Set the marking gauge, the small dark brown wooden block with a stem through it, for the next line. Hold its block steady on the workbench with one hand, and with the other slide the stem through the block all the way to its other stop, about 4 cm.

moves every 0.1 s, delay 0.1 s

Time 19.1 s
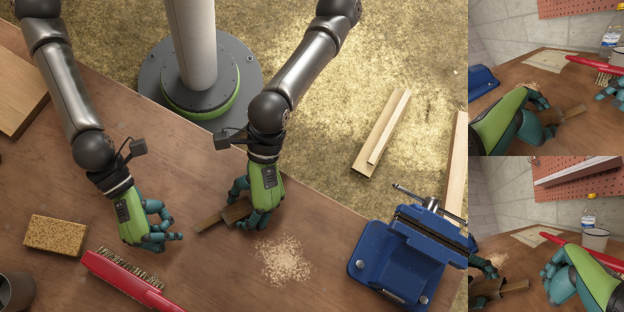C575 R475713267568570478496474403000t521544580i518548625m506544574r490540566l478539560e407688377 L508718279457586473454505589034t517477624i523427625m506428625r490457556l478458551e560703385

R509516504500498500500e499498498
R512514506500498500500e499497498 L500504501
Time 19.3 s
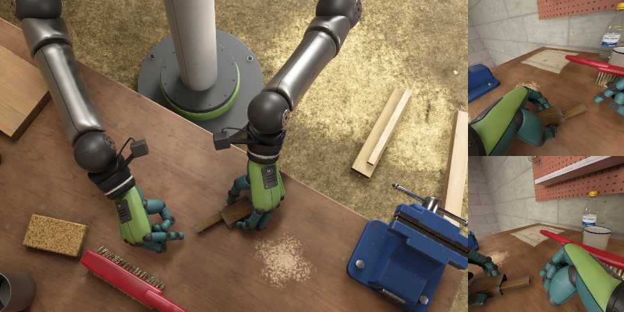C575 R476716268568570479497474403000t521544580i518548625m506544574r490540566l478539560e407688377 L508718279457586473454505589034t517477624i523427625m506428625r490457556l478458551e560703385

R513508506e500499499 L500503500
R515503508e501500500 L499502500t499464486i499520494m500519494
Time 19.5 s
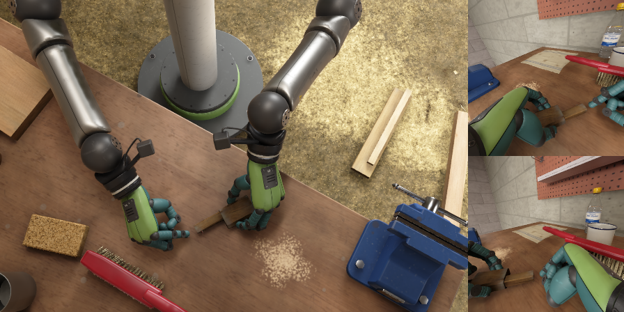C575 R478719269569570480498474403000t521544580i518548625m506544574r490540566l478539560e407687377 L508718279457586473454505589034t517477624i523427625m506428625r490457556l478458551e560703385

R515501508e500499500
R514500508e500499499 L498502499
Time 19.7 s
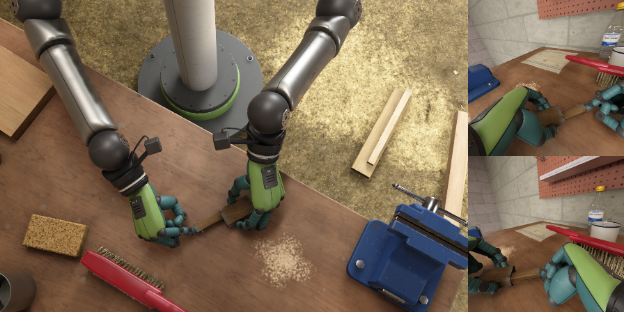C575 R481719270569570480498474403000t521544580i517548625m506544574r490540566l478539560e407687377 L508718279457586473454505589034t516477624i523427625m506428625r490457556l478458551e560703384

R518500508e503499499 L496503499
R520500508e505499499 L494503499
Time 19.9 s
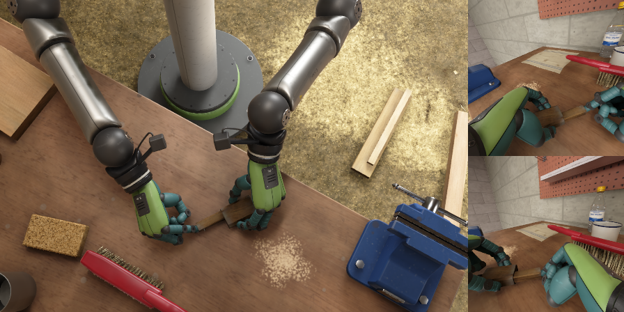C575 R483719272568570480497474403000t521544580i517549625m506544574r490540566l478539560e406687377 L509717279458587473454505589034t514477624i524428625m506428625r490457556l478458551e560703384

R520500509i500498499e505499499 L494503499
R519500509e505500499 L494503499
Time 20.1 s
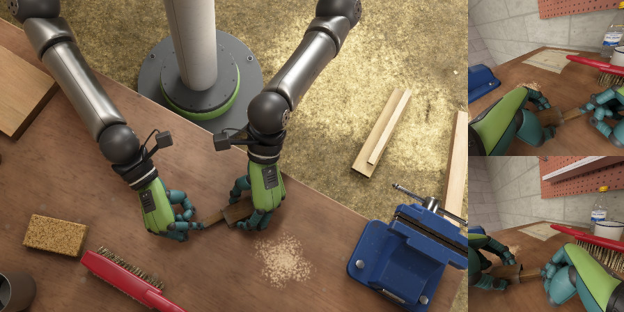C575 R486719273568570479497474403000t521544580i517549625m506544574r490540566l478539560e407687377 L509717279458587473453504588034t514477624i524428625m506427625r490457556l478458551e559703384

R518501508e507501500 L494503499
R516501506i500497499e506500500 Lt504464486m499520492
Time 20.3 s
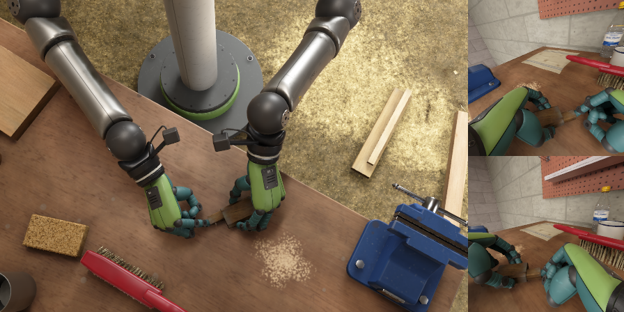C575 R489719275568570479497474403000t521544580i517550625m506544574r490540566l478539560e407687377 L509717279458587473453504588034t513477624i524428625m507427626r490457556l478458551e559703384

R512501505i501495499
R510500504
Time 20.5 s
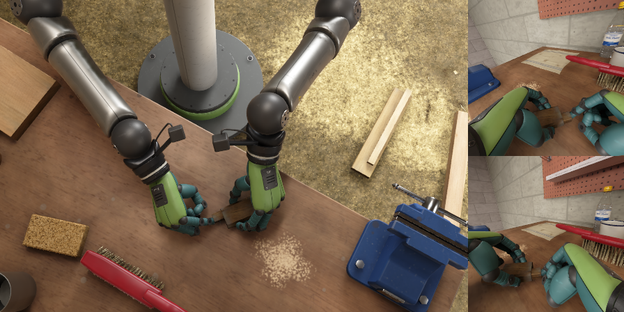C575 R490719275568570479497474403000t521544580i517550625m506544574r490540566l478539560e407687377 L508717279458587473453504588034t512477624i524428625m506427625r490457556l478458551e559703384

Ri500496499 Lt506464486
Ri501496499 L494504500
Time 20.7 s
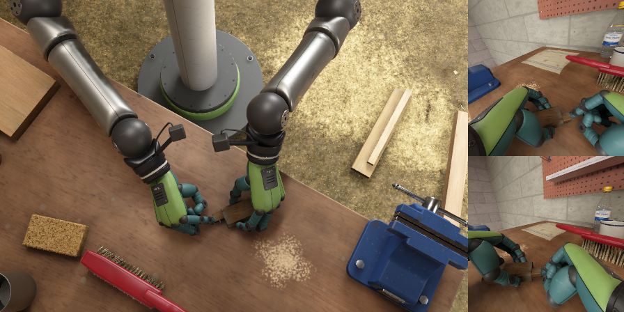C575 R490719276568570479497474403000t521544580i517549625m506544574r490540566l478539560e407687377 L509717279458587473454505588034t511477623i524428625m506427625r490457556l478458551e559703384

hold
Ri501496499 Lt509464486m499521492
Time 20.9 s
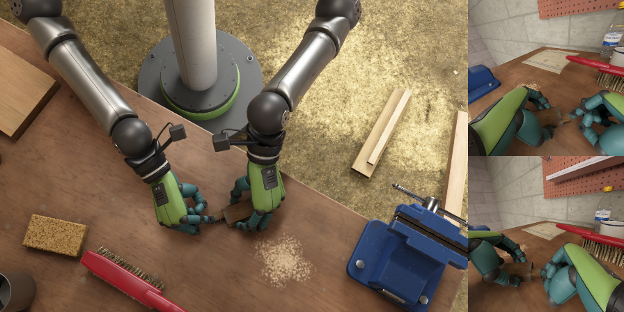C575 R490719276568570479497474403000t521544580i517549625m506544574r490540566l478539560e407687377 L509717279458587473454505588034t511477623i524428625m506427625r490457556l478458551e559703384

R507500502i501495498 L495504500
R503499500 L496503501
R494496497 L497502501500499501500
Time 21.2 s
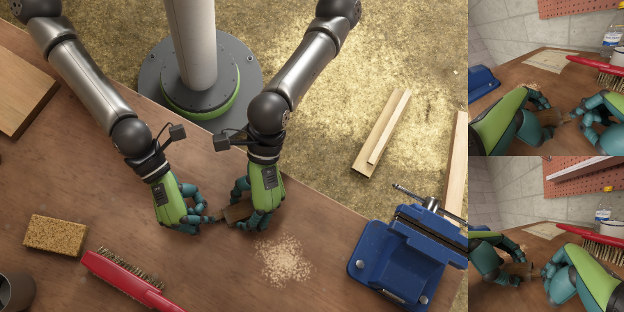C575 R490719276568570479497474403000t521544580i517549625m506544574r490540566l478539560e407687377 L509717279458587474454505589034t512477624i524428625m506427625r490457556l478458551e559703384

R483491493i500496499 L498500500500497500500
R473485493 L499499497500493500500
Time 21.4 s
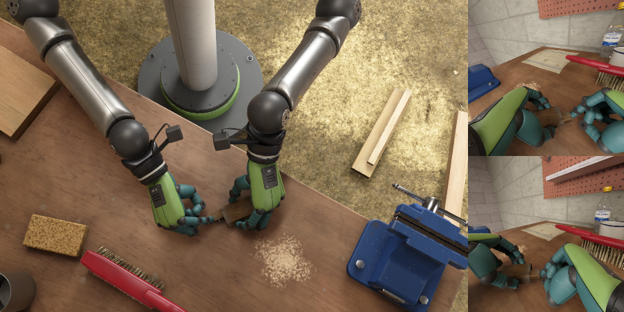C575 R489718275569570480498474403000t521544580i518546624m506544574r490540566l478539560e406686376 L508717279457586473453504588034t514477624i524428625m506427625r490457556l478458551e559703384

R467479496 L499497494500489500500
R467473501i500502501e464486499 L499497491500486500500
